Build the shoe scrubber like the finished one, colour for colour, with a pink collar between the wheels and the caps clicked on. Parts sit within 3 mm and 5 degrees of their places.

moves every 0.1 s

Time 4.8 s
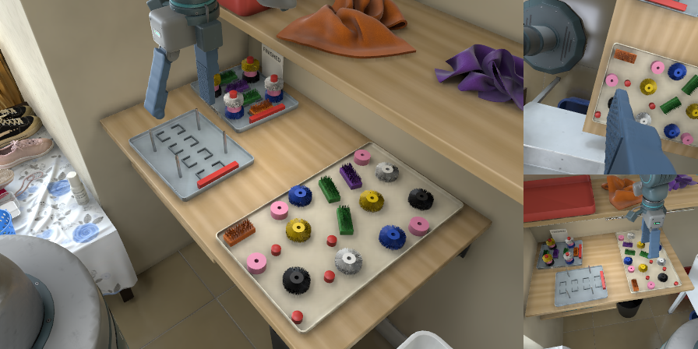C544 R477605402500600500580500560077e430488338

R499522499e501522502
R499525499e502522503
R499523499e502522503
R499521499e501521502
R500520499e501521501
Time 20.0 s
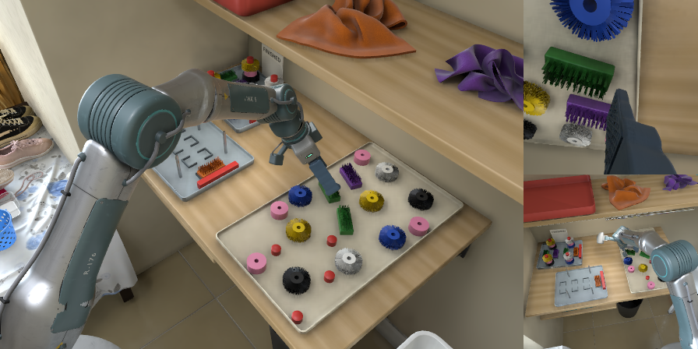C544 R538691449547587515471500596074e456592372

R508514501
R507510500
R505507499
R502503499
hold
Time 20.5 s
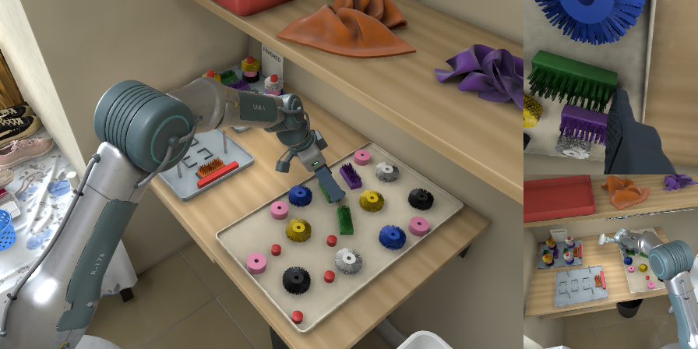C544 R541697450547587515471500596074e459596374

R500499499
R500499499500500500483
hold
hold
hold
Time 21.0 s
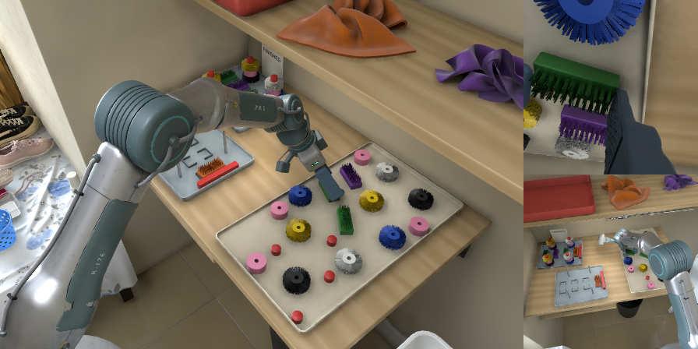C544 R541697450547587515471500596066e459596374

hold
hold
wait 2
R500488499
R498476500
R487461503
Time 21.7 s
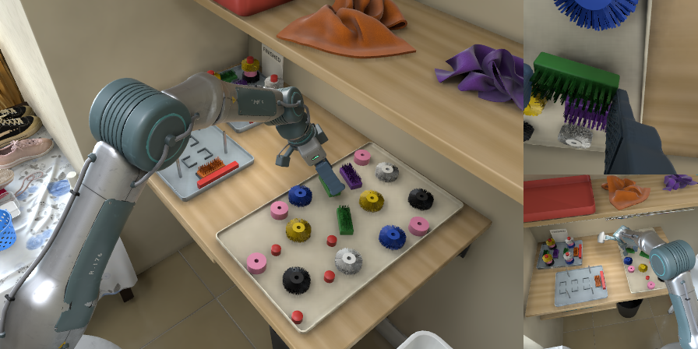C544 R540691450547587515471500596066e458594373

R474454508500499500500
R458461516500492501500
R445475522500484502500
R439487524499476502500
R437493525499470503500
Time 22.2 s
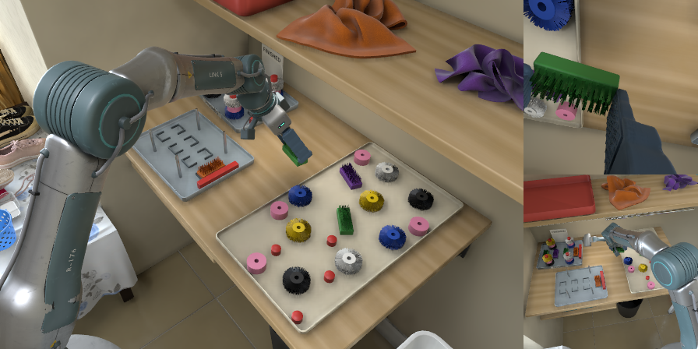C544 R514676461540588526446500584066e445584369

R436496525499466503500
R435496525498463504500
R434496525498462504500
R434496524498461503500
R434496524498460503500
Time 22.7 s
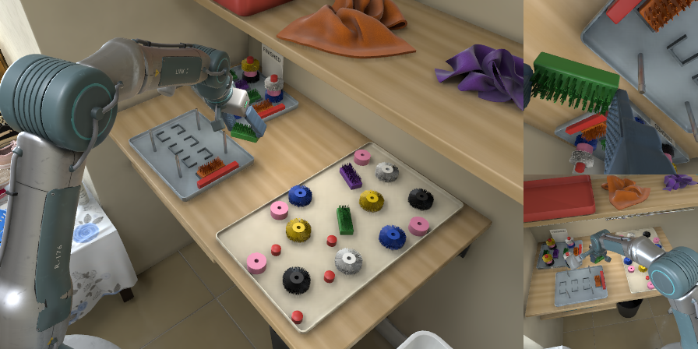C544 R480675475513590541405500531066e436581368

R435495524497460503500
R435496523497460502500
R435496522497461501500
R435496522497464501500
R437497521497467501500
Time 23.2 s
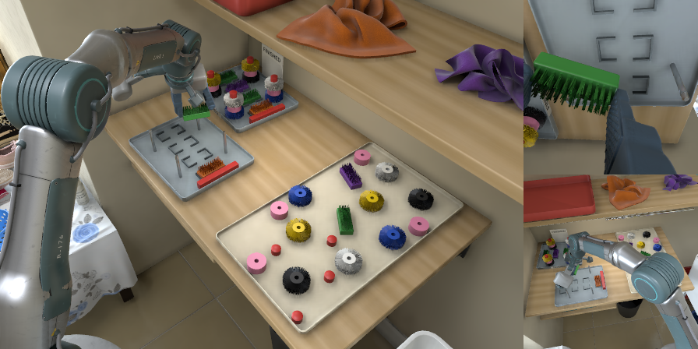C544 R448673487487593535405498468066e431586377

R445500519498473500500
R455502515499480500500
R470505509499487500500
R484506504500492501500
R493503501500496501500
